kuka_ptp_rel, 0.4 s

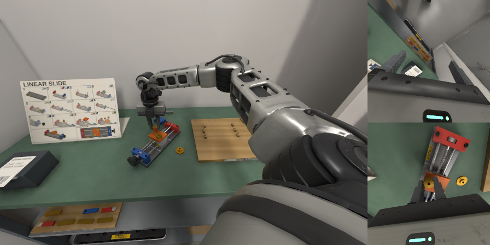R joints 102 42 -111 78 -79 80 76, 527 -269 92, 0 0 -100, -68 -73 0, 23. L joints -35 134 52 96 125 -94 38, 420 262 301, 0 0 -100, 0 100 0, 110. Torso joints 436. Base. Head -43 36. Camera 104 -60 445, 59 -55 -59, -68 -73 0

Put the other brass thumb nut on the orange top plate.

R: PTP_REL {A1 -0.62, A2 -0.07, A3 -0.13, A4 -0.07, A5 -0.29, A6 -0.63, A7 0.03}
R: GRIP(0.5)
